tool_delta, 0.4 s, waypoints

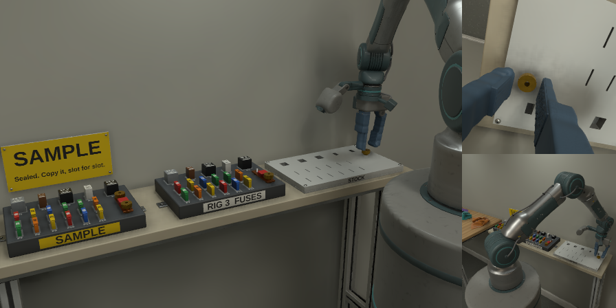R 368 458 1346, -5 100 -3, -90 -6 -43, 31. Base. Camera 489, -1 34 94, 100 2 0

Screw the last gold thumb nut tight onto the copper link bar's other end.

R500496517500500500500 B500500500
